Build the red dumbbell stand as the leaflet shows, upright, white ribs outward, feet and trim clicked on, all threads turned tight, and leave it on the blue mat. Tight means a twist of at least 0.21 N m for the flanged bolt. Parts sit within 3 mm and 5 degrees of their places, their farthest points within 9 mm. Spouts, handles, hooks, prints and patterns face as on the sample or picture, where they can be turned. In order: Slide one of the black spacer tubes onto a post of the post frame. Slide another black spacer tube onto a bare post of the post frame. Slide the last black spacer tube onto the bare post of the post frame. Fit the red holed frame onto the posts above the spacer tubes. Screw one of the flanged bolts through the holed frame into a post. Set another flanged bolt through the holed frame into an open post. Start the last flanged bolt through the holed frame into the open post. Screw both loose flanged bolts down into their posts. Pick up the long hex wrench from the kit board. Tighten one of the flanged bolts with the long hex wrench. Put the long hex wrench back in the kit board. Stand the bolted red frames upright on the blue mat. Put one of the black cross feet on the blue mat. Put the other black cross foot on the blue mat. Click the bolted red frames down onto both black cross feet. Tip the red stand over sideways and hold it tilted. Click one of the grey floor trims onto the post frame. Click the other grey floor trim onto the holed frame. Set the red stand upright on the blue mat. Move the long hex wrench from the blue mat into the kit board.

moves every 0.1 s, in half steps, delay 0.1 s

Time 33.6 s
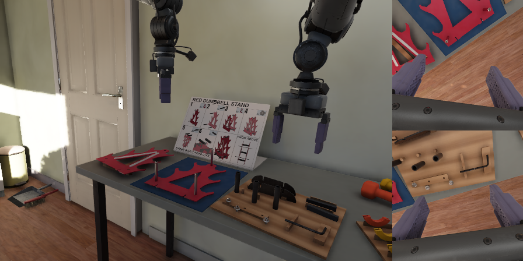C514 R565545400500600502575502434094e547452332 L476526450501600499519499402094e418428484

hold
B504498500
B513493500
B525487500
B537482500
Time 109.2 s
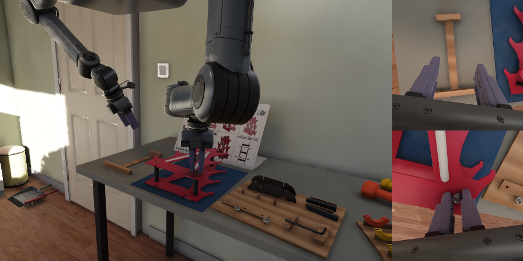C514 R504579434500600500600500505016e514510354 L436560500535588531567500426054e352450500

R499500498500398500500
R499498498500400500500
R500498500500400500500
R500500500500400500500
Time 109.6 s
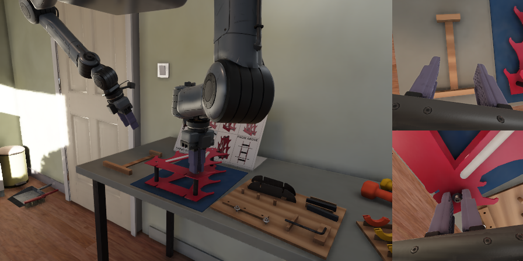C514 R504578434501600500568500574016e518509350 L436560500535588531567500426054e352450500

R500500500501400502500
R500500500501398502500
R498500501500398500500
R501500502500398500500
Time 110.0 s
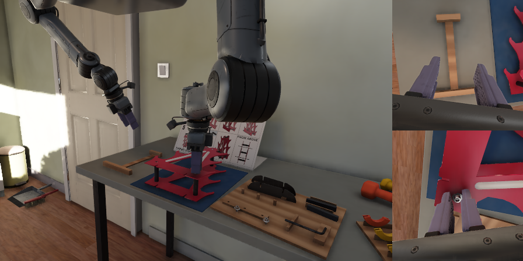C514 R504579434501600500496500600016e520508347 L436560500535589531567500426054e352450500

R501500502500400500500
R497500499498400501500
R500500500498398501500
R500500500500398500500
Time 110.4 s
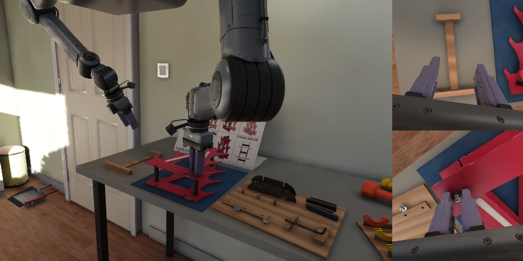C514 R504579434500600500427500568016e520507347 L436560500535588531567500426054e352450500

R499500498500400500500
R500500500500400500500
R499500503500400500500
R500500500500398500500
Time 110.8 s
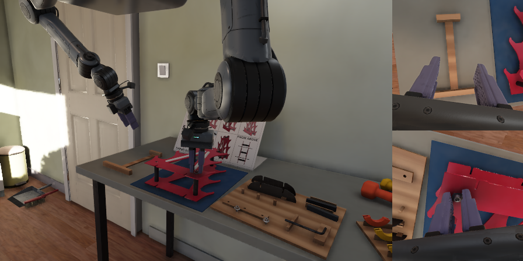C514 R504579434501600500400501497016e522508348 L436560500535588531567500426054e352450500

R500500500498398501500e498506520
R499500498498400501500
R500500500500400500500
R500500500500398500500
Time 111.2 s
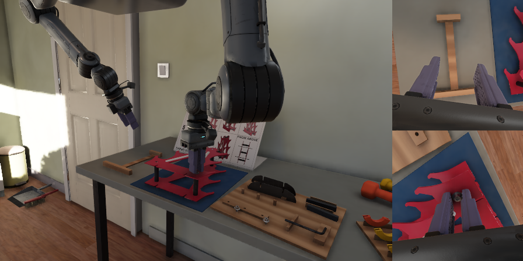C514 R504579434500600501431501427016e523509352 L436560500535588531567500426054e352450500

R500500500498398501500
R500500500498400501500
R499500498500400500500e507506524
R500500500500404500500e504504511
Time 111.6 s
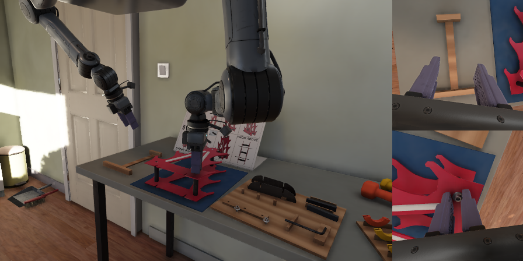C514 R504578434500600500502500400016e525510357 L436560500535588531567500426054e352450500

R500502500500428500500
R497502499500456500500e503500505
R502502499500478500500
hold
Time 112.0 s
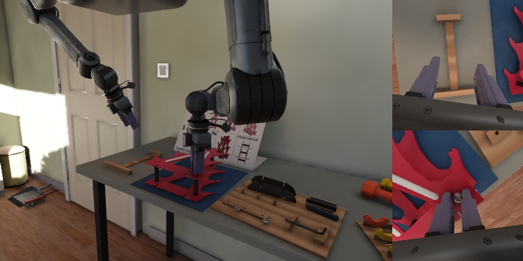C514 R504579434500600500540500409016e526510358 L436560500535588531567500426054e352450500

hold
hold
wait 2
R497502499
hold
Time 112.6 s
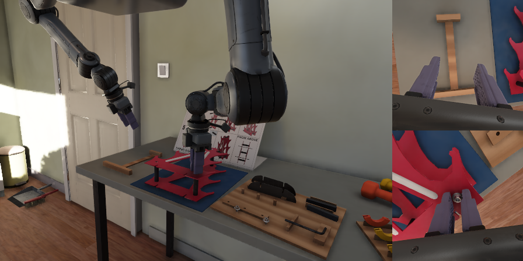C514 R504579434500600500540500408016e526510358 L436560500535588531567500426054e352450500

hold
hold
R500500500500508500484
R500500500500518500500
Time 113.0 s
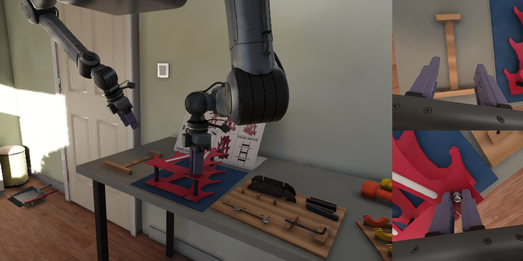C514 R503579434500600500540500408016e526510358 L436560500535588531567500426054e352450500

R500500500500532500500
R500500500500548500500
R500500500500572500500
R500498500500592500500
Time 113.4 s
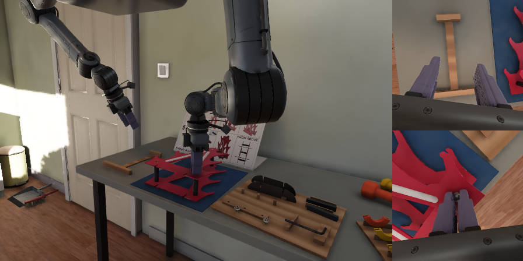C514 R503579434500600500510500400009e524510355 L436560500535588531567500426054e352450500

R500498500500600500500
R499498498500602500500
R499498498500604500500
R499498498500604500500
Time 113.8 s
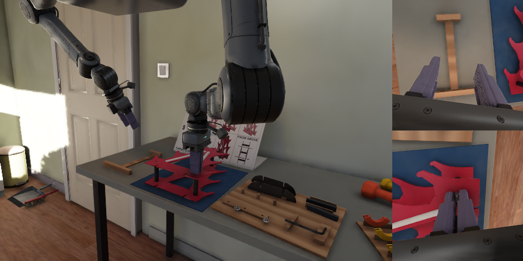C514 R504579434500600500438500421009e522509350 L436560500535588531567500426054e352450500

R499498498500602500500
R499498498500602500500
R498498497500602500500
R498498497500604500500
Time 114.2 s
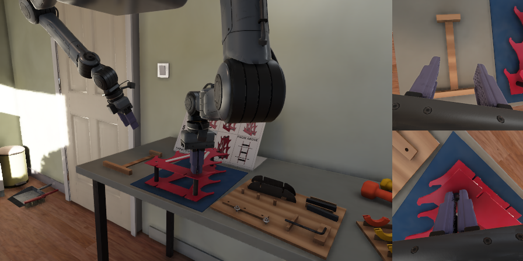C514 R504579434500600500401501488009e521508347 L436559500535588531567500426054e352450500

R498498497500604500500
R496498498500602500500
R496498498500602500500
R497498499500604500500
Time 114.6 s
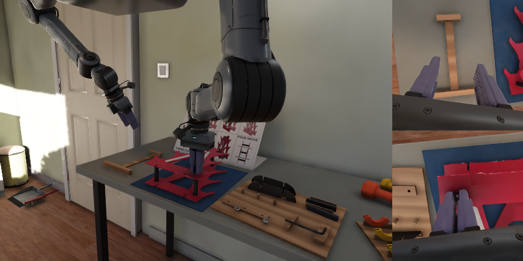C514 R504579434501600500421501562009e520508346 L436560500535588531567500426054e352450500

R497498499501604502500
R496498500501602502500
R496498500500602500500
R496498500500602500500
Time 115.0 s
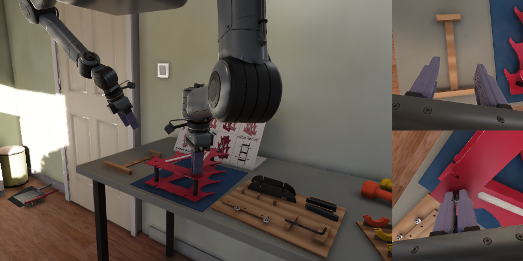C514 R504579433501600500488500599009e519508348 L436560500535588531567500426054e352450500

R497498502501604502500
R497498502501604502500
R497498502500602500500
R498498504502602499500
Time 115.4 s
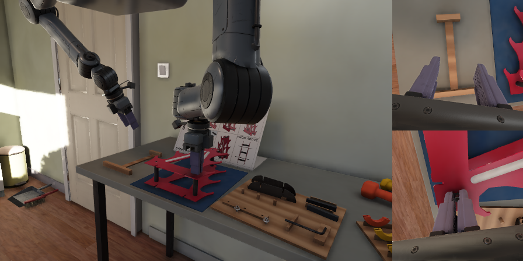C514 R504579433500600499562500578009e515510351 L436560500535588531567500426054e352450500

R498498504502604499500
R498498504502604499500
R498498504502602499500e477500512
R500498504502602499500e486498504
